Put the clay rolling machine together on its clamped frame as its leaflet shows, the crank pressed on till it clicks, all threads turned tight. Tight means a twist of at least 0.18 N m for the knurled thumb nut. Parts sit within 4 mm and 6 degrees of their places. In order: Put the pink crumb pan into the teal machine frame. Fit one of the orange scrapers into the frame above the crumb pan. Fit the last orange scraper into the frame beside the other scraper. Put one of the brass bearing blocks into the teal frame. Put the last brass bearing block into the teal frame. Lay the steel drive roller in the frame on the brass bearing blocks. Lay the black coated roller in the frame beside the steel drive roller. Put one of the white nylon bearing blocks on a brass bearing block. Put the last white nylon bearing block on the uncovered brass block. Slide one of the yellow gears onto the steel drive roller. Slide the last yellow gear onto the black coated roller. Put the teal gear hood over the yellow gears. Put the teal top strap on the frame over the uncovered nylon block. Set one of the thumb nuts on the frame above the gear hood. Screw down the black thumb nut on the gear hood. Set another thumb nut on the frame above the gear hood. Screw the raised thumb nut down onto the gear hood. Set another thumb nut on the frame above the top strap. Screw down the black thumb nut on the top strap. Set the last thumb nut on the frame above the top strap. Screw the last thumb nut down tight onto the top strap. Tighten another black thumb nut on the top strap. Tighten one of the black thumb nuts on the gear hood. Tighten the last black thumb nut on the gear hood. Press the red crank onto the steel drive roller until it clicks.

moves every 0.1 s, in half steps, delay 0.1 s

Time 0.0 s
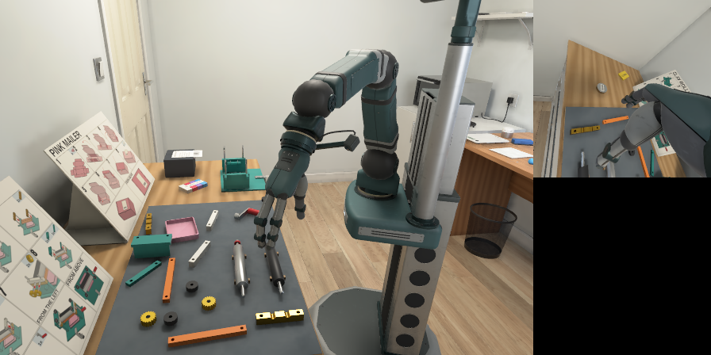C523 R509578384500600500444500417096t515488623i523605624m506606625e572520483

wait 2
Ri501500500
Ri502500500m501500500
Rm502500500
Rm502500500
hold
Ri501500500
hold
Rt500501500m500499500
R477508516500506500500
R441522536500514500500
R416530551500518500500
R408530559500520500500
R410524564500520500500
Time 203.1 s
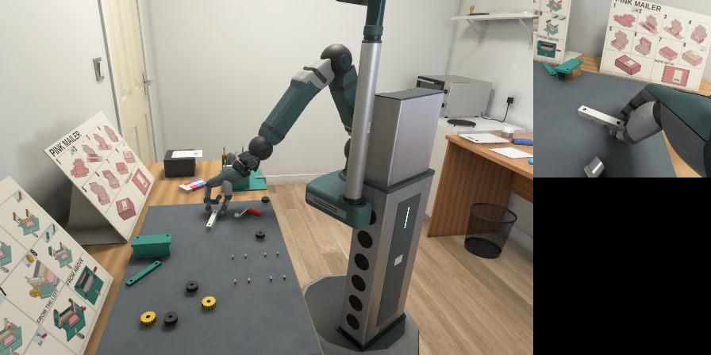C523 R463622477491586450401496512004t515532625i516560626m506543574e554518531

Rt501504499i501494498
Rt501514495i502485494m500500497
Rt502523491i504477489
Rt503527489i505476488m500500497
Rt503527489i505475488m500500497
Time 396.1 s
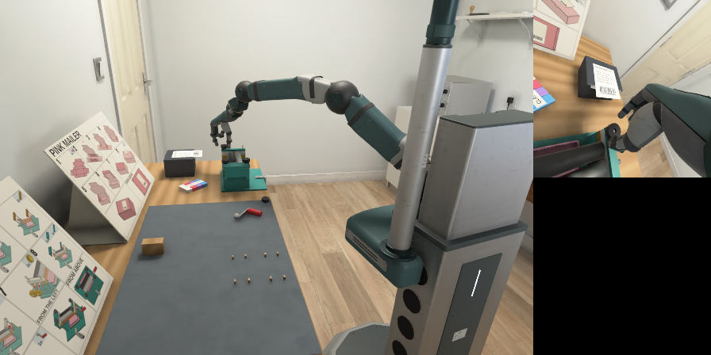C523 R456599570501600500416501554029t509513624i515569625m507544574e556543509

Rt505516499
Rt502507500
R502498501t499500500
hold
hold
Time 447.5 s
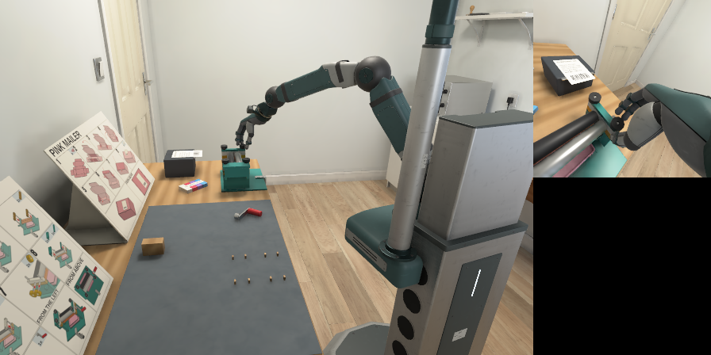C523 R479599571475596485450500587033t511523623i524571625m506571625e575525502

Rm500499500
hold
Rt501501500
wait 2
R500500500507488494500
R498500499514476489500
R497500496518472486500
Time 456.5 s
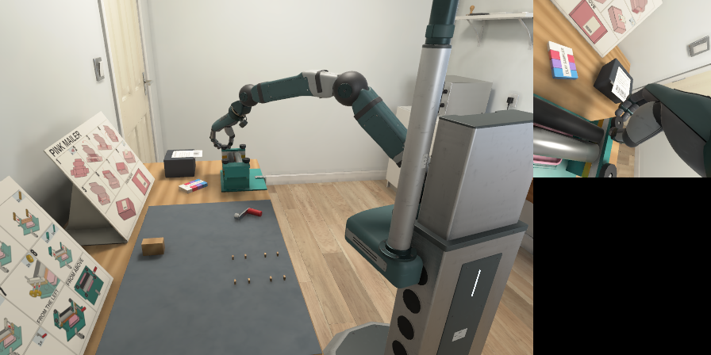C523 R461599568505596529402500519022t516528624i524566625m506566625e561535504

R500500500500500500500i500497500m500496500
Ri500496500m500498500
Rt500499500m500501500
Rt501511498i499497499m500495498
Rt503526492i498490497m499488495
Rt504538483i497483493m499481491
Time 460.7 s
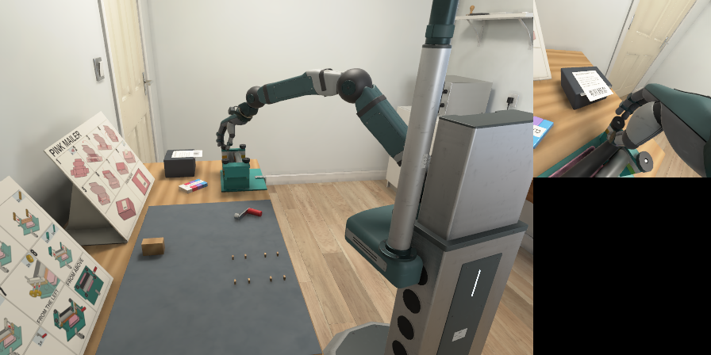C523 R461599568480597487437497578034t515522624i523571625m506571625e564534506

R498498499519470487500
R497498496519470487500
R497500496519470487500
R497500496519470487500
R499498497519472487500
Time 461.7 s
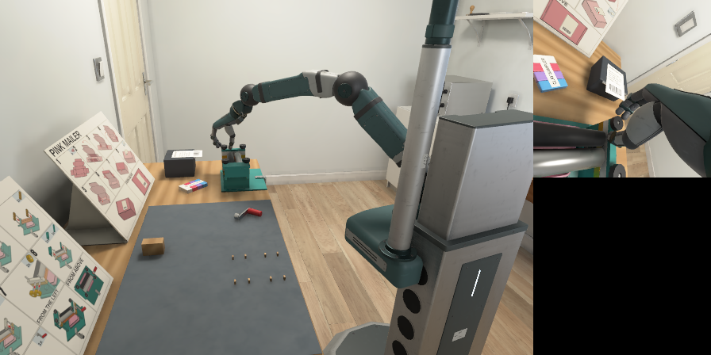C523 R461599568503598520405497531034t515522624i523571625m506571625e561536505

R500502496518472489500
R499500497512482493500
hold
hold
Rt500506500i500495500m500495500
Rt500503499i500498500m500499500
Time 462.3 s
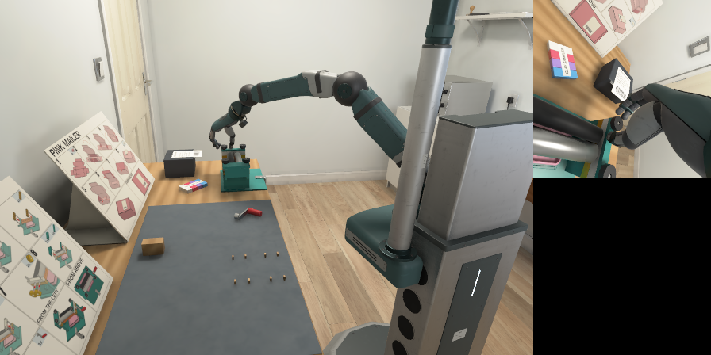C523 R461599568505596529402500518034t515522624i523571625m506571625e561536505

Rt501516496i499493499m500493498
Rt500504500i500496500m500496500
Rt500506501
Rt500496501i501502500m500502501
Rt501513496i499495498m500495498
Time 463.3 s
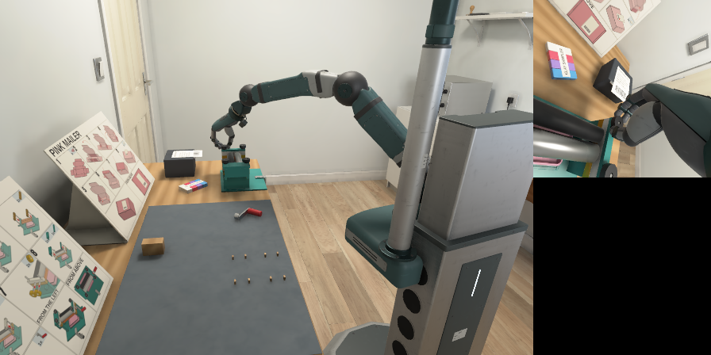C523 R461600568506597524403500524016t516532623i524562624m506564624e561536505

R499498506479530508500
R499498506481530509500m501484493
R500498504480532510500
R500500504479532512500
R501500503481532513500t506535483m499486494
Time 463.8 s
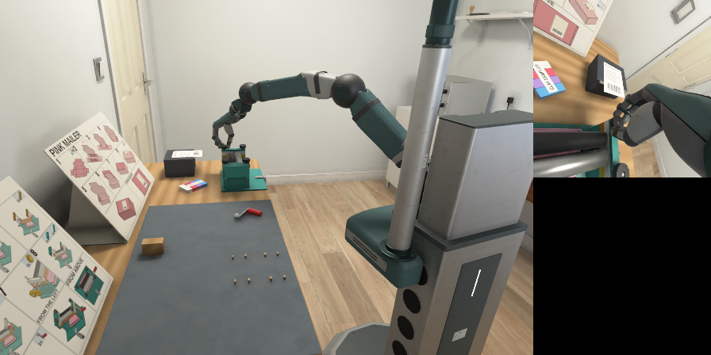C523 R461599568502600506412499548015t514532623i526562624m506562623e560537507

R501500503481532513500t506534484i495484494
R501500503481532513500t506533485i495485494m499487495
R503500504482532516500t506532486
R503500504483532517500t506531486m501488495
R503500504484530519500m501490496
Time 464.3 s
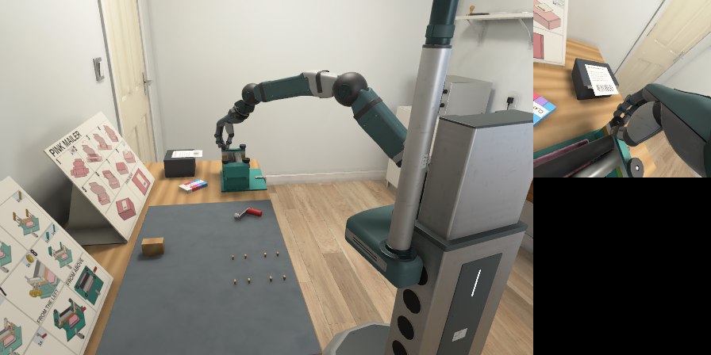C523 R461599568490599490429499570014t514532623i524562625m505561623e562536507

R503500504485528517500t506530487
R501500503490518511500
R501500503496508505500
R499498502
hold
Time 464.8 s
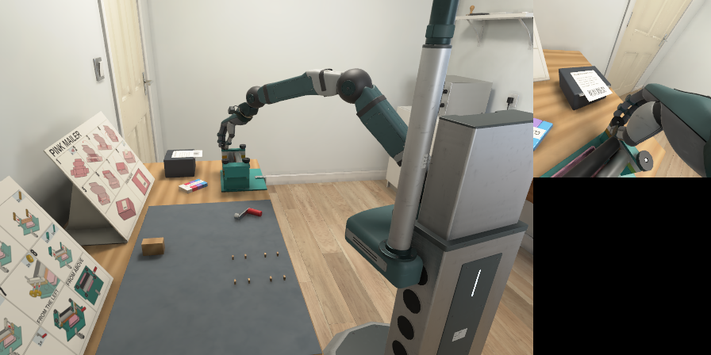C523 R461600568477596484443500582015t515532623i524563625m505561623e564534506

Rt503523491i497488495m500493498
Rt501508498i499496499m500498500
Rt500499500i500501500m500501500
Rt500497500i500503500m500503500
R500500500t500496500i500505500m500505500
Rt500492500i500508500m501511501
Rt500492500i500506500m501508502
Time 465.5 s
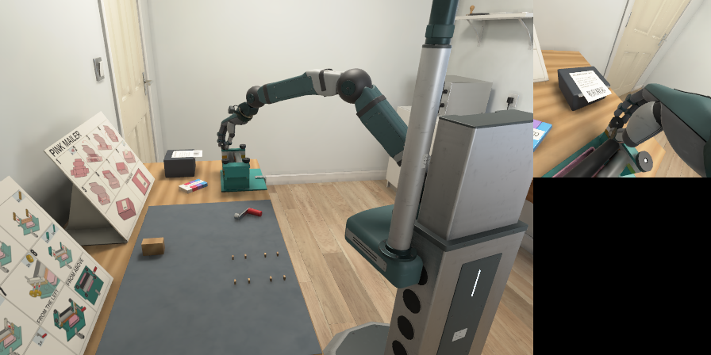C523 R461599569476596484444500583022t515528624i524566625m505563623e564534506

R499500497t500495500
Rt500499500i499500500
hold
hold
R498500499509488495500
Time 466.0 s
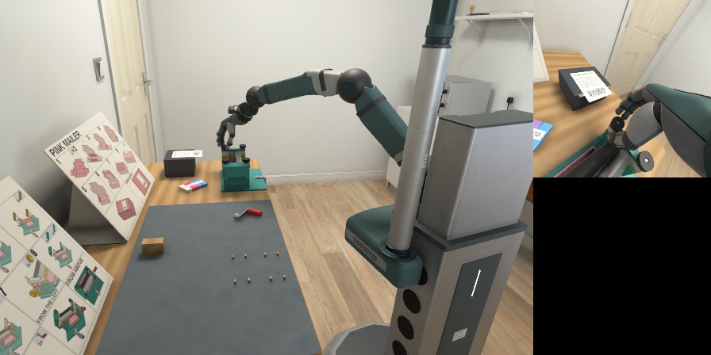C523 R461599568476596484444500583034t515522624i524571625m506571625e564534506

R496500498516476490500
R498500499519472487500
R498498499519472487500
R499498497519470487500
R499498497519470487500
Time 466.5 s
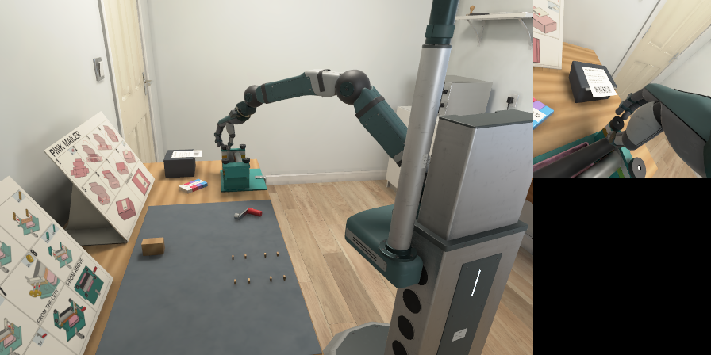C523 R461599569488599494427495568034t515522624i523571625m506571625e563534506

R499500497519470487500
R497500496519470487500
R498500495519470487500
R498500495518472489500
R498500495518472489500
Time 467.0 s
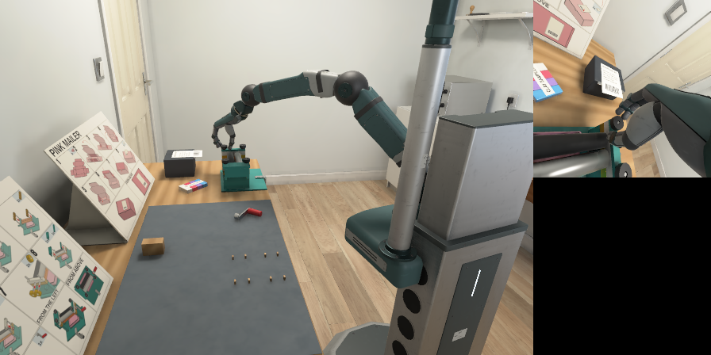C523 R461599568500599511411495544034t515522624i523571625m506571625e562535505

R497500496519470487500
R499500497519470487500
R499500497518474489500
R501500498511484494500
R501500498504494497500
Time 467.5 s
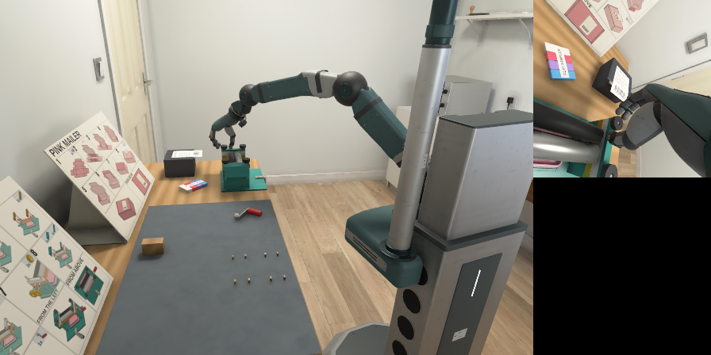C523 R461599568505596528402499520034t515522624i523571625m506571625e561535505

hold
R500500500t500505500i500494500m500495500
Rt500511500i500489500m500489500
Rt500503500i500499500m500499500
Rt501515497i499494498m500494498
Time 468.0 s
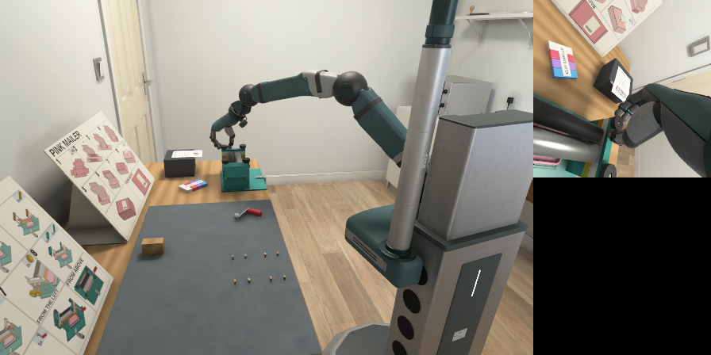C523 R461599568505596529402500519021t515529624i524565626m506565625e561535505

Rt503526490i498487495m500489494
Rt505538481i497479492m499481491
R500498500499502502500t504536482m499483492
R499498502492512503500i497480493m499483493
R498498504482522505500
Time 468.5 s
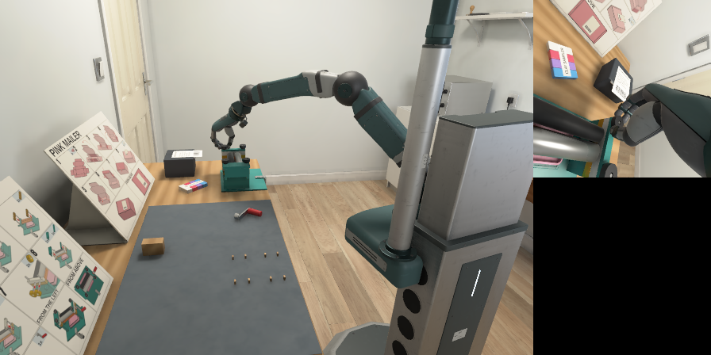C523 R461600568505596526402500522016t515533623i523564625m506563624e561536505

R499498506479530508500
R501498507479532508500t506536482
R501498507479532508500
R501498507480532510500t508535483
R502498505482532511500
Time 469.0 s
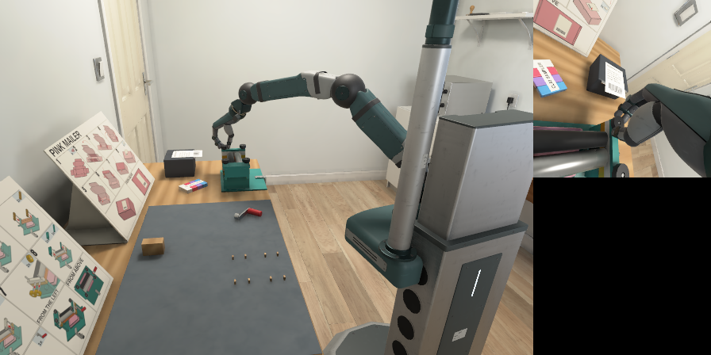C523 R461600568503600507411500545015t511532623i523563625m506562624e560537506

R502498505481532513500t509533484i498483493m499486493
R504498506481532513500t510532485m499486494
R504498506482532514500i498484494
R505500504483530517500m500487495
R505500504485530517500
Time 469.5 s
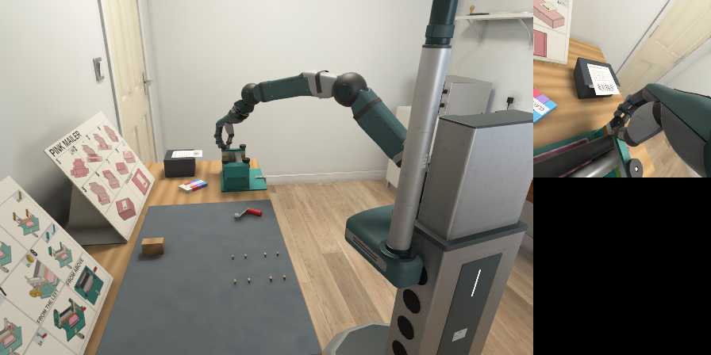C523 R461600568491599491427500568015t512532623i524563625m505562623e561536507

R505500504483532518500
R503500504485530517500t510531486
R503500504490518511500
hold
R499500502499502502500t511530487m500488495
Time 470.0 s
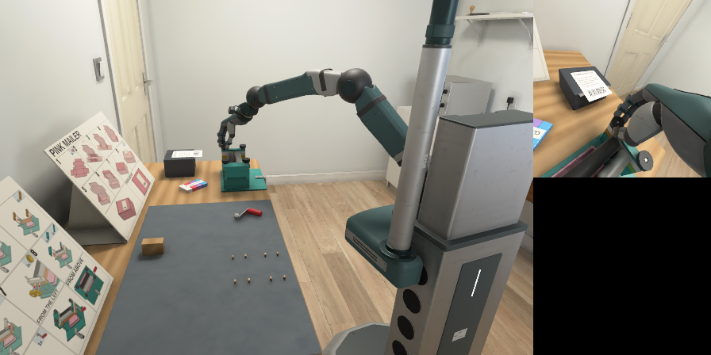C523 R461600568476596484443500582015t512532623i524563625m506562624e564533506

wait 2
Rt508523491i498488496m499491497
Rt503508498i499496499m500497499
Rt500499500i500501500m500501500
Rt500497500i500503500m500503500
Rt500496500i500505500m500505500
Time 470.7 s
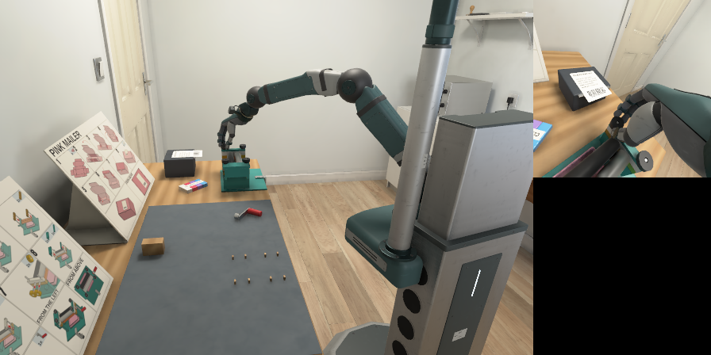C523 R461599569476596484444499583018t512530624i524564625m506563624e564533506

Rt502492500i500509500m500510501
Rt503491500i500506500m500507501
Rt503495501i500503500m500504501
hold
hold
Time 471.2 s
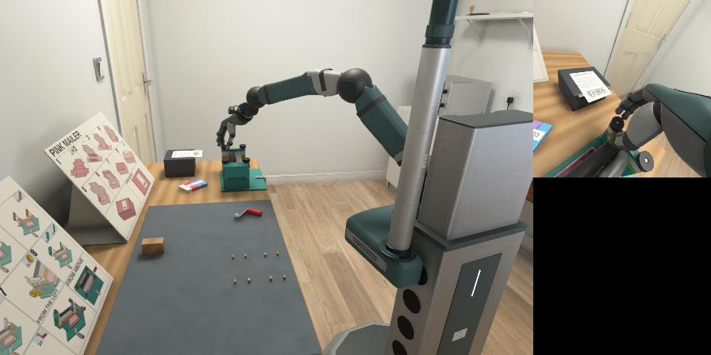C523 R461599569475596484444500583036t515521624i524571625m506572625e564533506

R499500497507488494500t500501500
R499498497516476490500t500501500
R497498496519470487500
R497498496519470487500
R497500496519470487500
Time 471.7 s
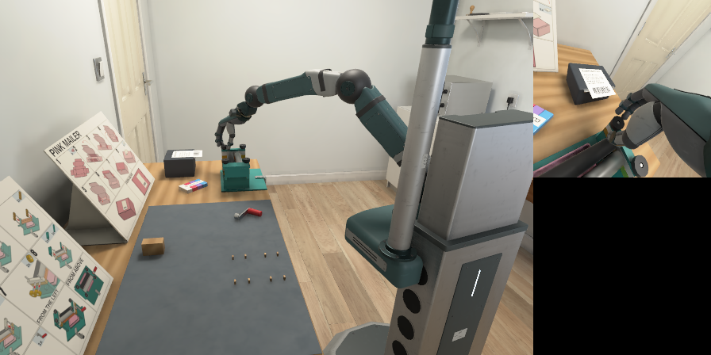C523 R461599568485599491431496572034t515522624i524571625m506571625e564534506

R499500497519470487500
R499500497519472487500
R497498496519472487500
R497498496519470487500
R498500495519470487500
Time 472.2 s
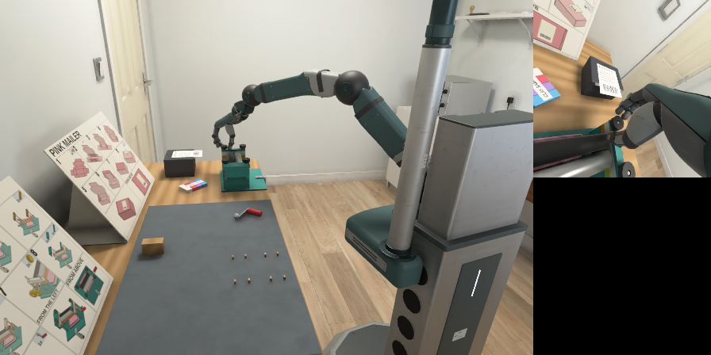C523 R461599568499600509412494547034t515522624i524571625m506571625e562535505

R498502495519472487500
R498500495519472487500
R500500496519470487500
R499500497518472489500
R499500497510484493500
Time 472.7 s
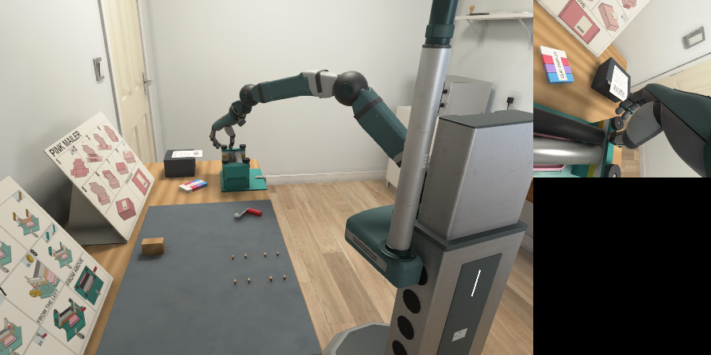C523 R461599568505597525403499523034t515522624i524571625m506571625e561535505

R500500500504494497500
hold
Rt500506500i500494500m500495500
Rt500504499i500498500m500499500
Rt501517496i499492498m500493498
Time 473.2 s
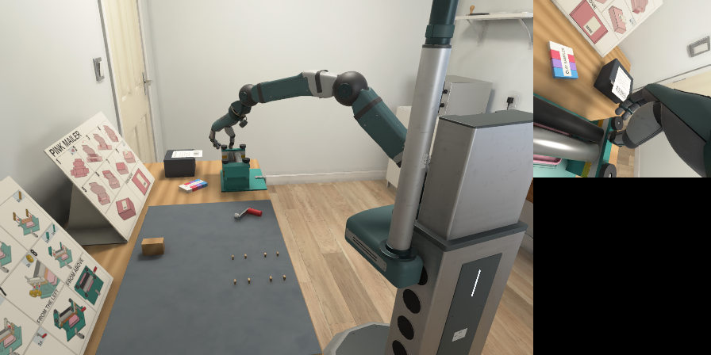C523 R461599568506596529402500518029t515525624i524569625m506569625e561535504

Rt500504500i500495500m500496500
Rt500498501i500496501
Rt500494501i500503501m500498501
Rt501512496i499496498m500496498
Rt503528489i498488495m500489495
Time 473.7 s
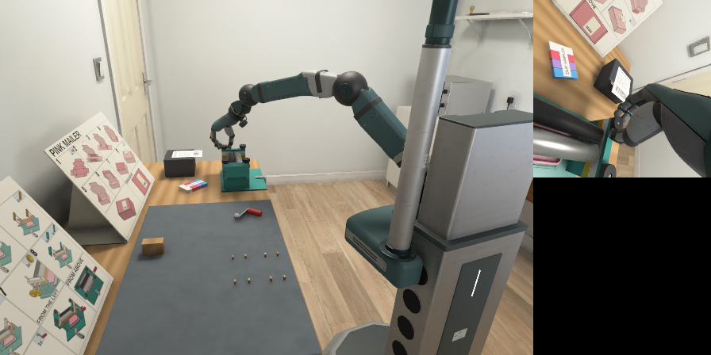C523 R461599568506596529402500519022t515528624i524565625m506565625e561535504

Rt505539482i497481493m499484492
Rt503530487i498486495m499487494
R498498499497502501500t502526490i498487496m500488495
R499498502490512502500t502529488i498485495m500486494
R498498504482524505500t503533485i498483494m500484493
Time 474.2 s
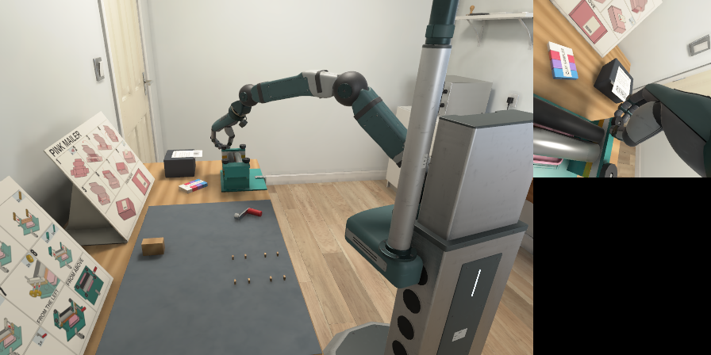C523 R461600568506596526403500522016t516532623i523563624m506564624e561536505

R500498504479530508500t503535483i498482493m499483492
R500498504479530508500t504537482i497481493m499481492
R502498505481530509500
R502498505480530510500t506537482i496483494
R503498508482532511500
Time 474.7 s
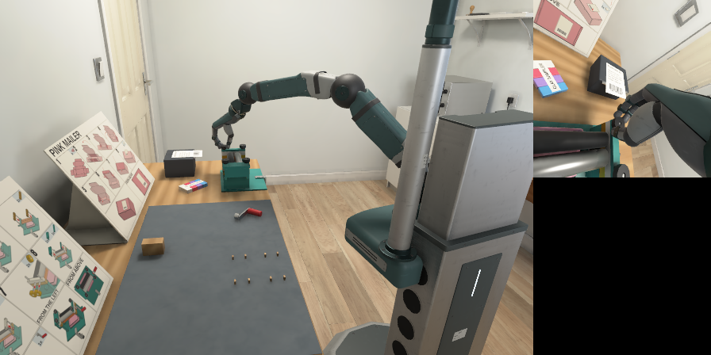C523 R460599567503600506412500547015t512532623i523561625m505564624e560537506

R505500509481532513500
R506500507481532513500t509536483i498485494m501481492
R507500508481532513500t509534485i498486494m501482493
R507500508482532516500t509532486m500483493
R508500506483532517500t509531487i498487495
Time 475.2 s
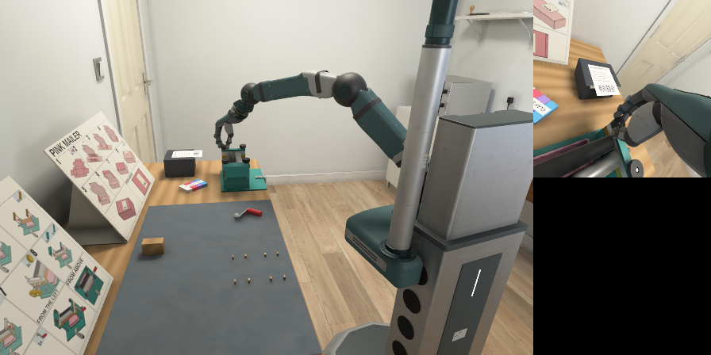C523 R460599568490599490429500570015t511532623i523560625m507564624e562536506

R508502506483532517500t510530487i498488495m498484493
R508502506485530517500t510529488i498489495
R507502503490518511500t510528489m500485494
R505500504496508505500t510529488i497487495m500485494
R503500504t511531486i497485494m500483493
